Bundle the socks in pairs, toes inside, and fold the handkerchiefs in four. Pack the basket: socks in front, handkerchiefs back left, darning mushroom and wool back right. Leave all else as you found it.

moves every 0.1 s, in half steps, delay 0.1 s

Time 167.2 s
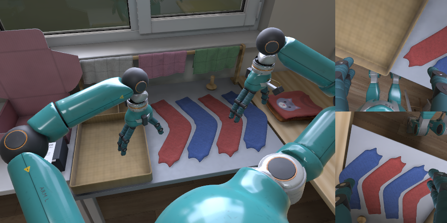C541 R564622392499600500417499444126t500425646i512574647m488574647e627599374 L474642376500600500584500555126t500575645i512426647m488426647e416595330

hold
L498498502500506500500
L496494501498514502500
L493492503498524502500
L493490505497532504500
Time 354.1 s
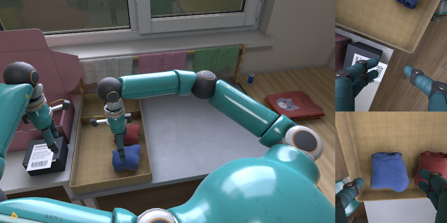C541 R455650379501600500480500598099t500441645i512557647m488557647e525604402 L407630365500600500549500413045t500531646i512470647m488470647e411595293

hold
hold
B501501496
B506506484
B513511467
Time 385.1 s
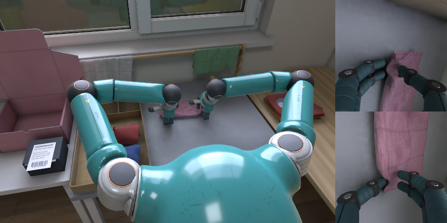C541 R534671448491587549484450585020t500482644i512519646m488519647e614615420 L494671440491587549483450585022t500520645i512482646m488482647e427608394

R501490496494500499500t500489502i500503500m500503500 L501486496494500499500t500503500i500495500m500496500
R501480494488500498500t500491502 L501478494488500498500i500497500
R501472494486500498500 L501472492486500498500i500499500
R501468492486500498500t500503500 L503468492486500498500
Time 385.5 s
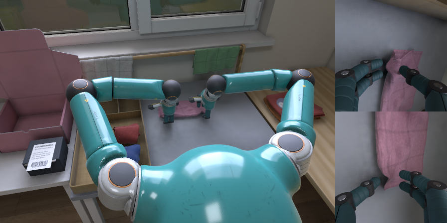C541 R534668447491590544483456588034t500471646i512522646m488522647e614614420 L494668439492589544483455588029t500523645i512477646m488478647e427606394

R501464492488500498500t500505499 L503466492486500498500e503476494
R501464492487500496500t500505499 L501464494486500498500
R501462494486500498500 L501462492486500498500
R499462494486500498500 L501460492486500498500
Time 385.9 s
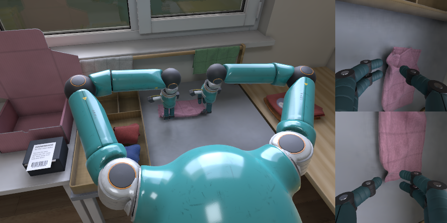C541 R535661444493594534482465592030t500475645i512523647m488522647e614610419 L494660437493594534482465592029t500524645i512477646m488478647e427602392

R501462492486500498500t500501500e490476498 L501462492486500498500
R501464492488500498500 L501464494488500496500
R501476496492500499500 L501476496
L500492500498500500500
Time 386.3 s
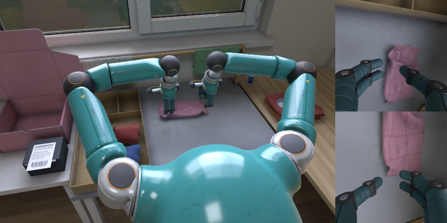C541 R535653443494597526482474595029t500476645i512523647m488522647e612606419 L495652435496596526482474595029t500524645i512477646m488478647e428598392

hold
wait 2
Lt500508502i500493502m500493502
Lt500521505i500476505m500476505
Lt500541503i500459503m500464503
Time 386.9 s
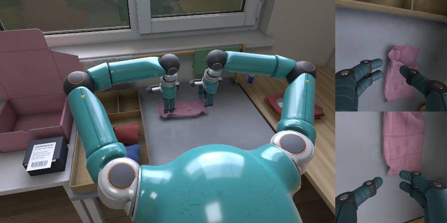C541 R535652443495597525481475595029t500476645i512523647m488522647e612606419 L495652435495597525482474595031t500525646i512476647m488477647e428598391

Lt500541499i500458498m500456498
Lt500533495i500469495
hold
hold
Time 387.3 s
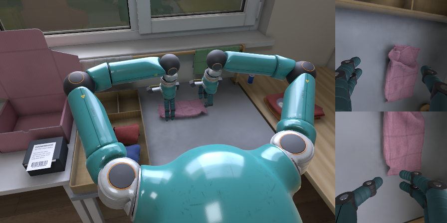C541 R535652443495597525481475595029t500476645i512523647m488522647e612606419 L495652435495597525482474595118t500568648i512433649m488433649e428598392

hold
R503500505500492498500t500496500i500504500m500504500 L500502502498496500500t500496500i500504500m500503499
R505500507499482496500t500495500i500505500m500505500 L501504504496494499500t500487500i500512500m500511499
R507500509497476495500m500505500 L501508508496492499500
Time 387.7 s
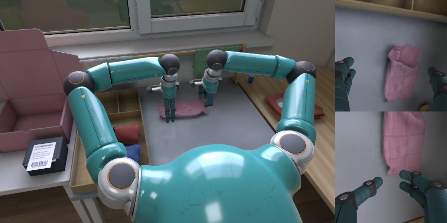C541 R535652443495597525479475594030t500476645i512523647m488523647e612606419 L495652435495597525480475595126t500575645i512427647m488428647e428598392

R508500512497472495500 L500508510496492497500t500489499i500510499m500511499
R508500513497470495500 L500508510496490497500t500493500i500510500m500511500
R506500511497470495500 L501508508496490497500t500494500i500511500m500512500
R506500511497470495500 L501508508494490497500t500495500i500512500m500513500
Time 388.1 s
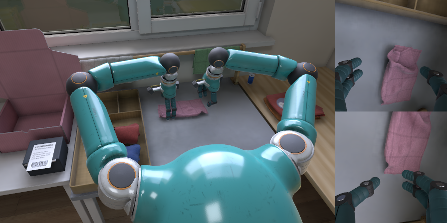C541 R536652445493597521460478589039t500471645i512527647m488528647e613607419 L495654437495598522474478594102t500560645i512441647m488442646e429599393

R508500512497470495500 L500508510494490497500t500494500i500511500m500512500
R508500513497470495500 L500508510494490499500t500493500i500511500m500512500
R508502513495470495500 L501508508496492499500t500492500i500512500m500512500
R508502512495470495500 L501508508496492497500t500491500i500512500m500512500
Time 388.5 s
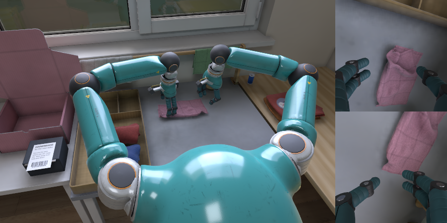C541 R538652448492598517440481577039t500471645i512527647m488528647e614608418 L495656439495598517467482593081t500553646i512455647m488456646e431601394

R506500511497470493500 L500508510496490497500t500491500i500512500m500510500
R506500511497470493500 L500508510494490497500t500491500i500505500m500505500
R506500511497470495500e498496500 L501508508494490497500t500491500i500505500m500504500
R506500511497470495500 L501508508496490497500t500489500
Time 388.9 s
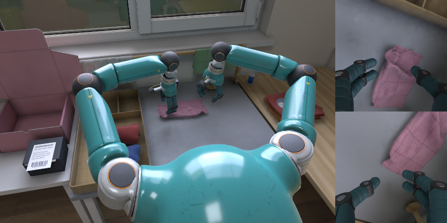C541 R540652450493599513423487562039t500471645i512527647m488528647e613609419 L495657441496599513460486591058t500543646i512467647m488468647e432602395

R508500513497470495500 L500508510496490499500t500497499i500505499m500504499
R506500513497470495500 L500508510496490499500t500487497i500513497m500512497
R508500512497470495500 L501508508494490497500t500498500i500501500m500501500
R508500512497470495500 L501508508494490497500t500488498i500507499m500506499
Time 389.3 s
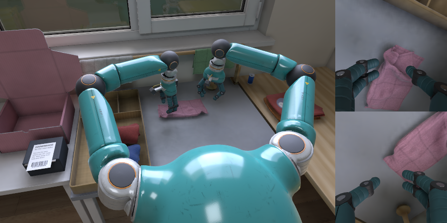C541 R541653453493599508410490543039t500471645i512527647m488528647e613609419 L495659443496599510453490588044t500534645i512473646m488473646e434604396

R506500511497470495500 L500508510496492497500t500501501i500494501m500494501
R506500513497470495500 L500508510496492497500m500495501
R506500511497470493500 L500508510496490497500m500495501
R506502511497470493500 L501508508496490499500
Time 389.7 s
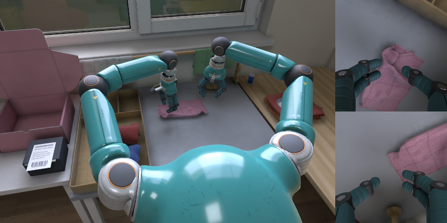C541 R543652456495600505403494521039t500471645i512527647m488528647e611610420 L495661445498600506447494585039t500529645i512473646m488473646e436606397

R508500512497470495500 L501508508494490499500
R508500513497470495500 L501508508494490497500
R506500511497470495500 L500508510496490497500
R505500509497474495500 L501506508496492497500
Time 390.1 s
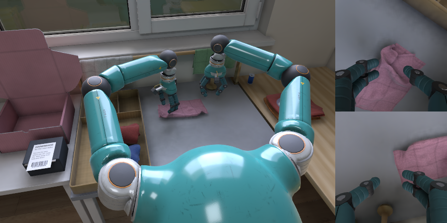C541 R544653458498600502400498499039t500471645i512527647m488528647e609610421 L496663446499600502440498580043t500530645i512471646m488471646e437607399

R505500507498482498500 L501504506
R503500505500492498500 L501502504498498500500
L500500500500498500500
hold
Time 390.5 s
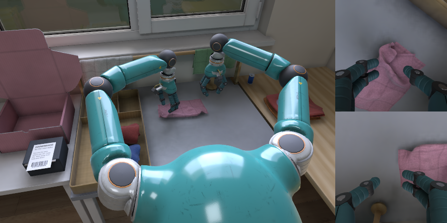C541 R545653460500600500401500485039t500471645i512527647m488528647e608611422 L496664448500600500437500578043t500530645i512471646m488471646e439608399

R498500500500500500500
L500502500
R500500500 L502508502500496500500
L501514504500492500500
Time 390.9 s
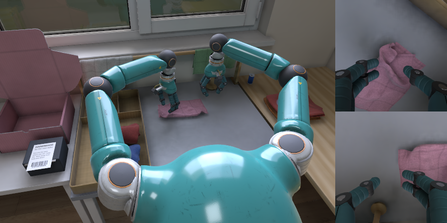C541 R545653460500600500401500485039t500471645i512527647m488528647e608611422 L496664448500600500437500578043t500530645i512470646m488471646e438608399

L503520505500490500500
L503522505500490500500
L501524504500488500500
L501524506500488500500
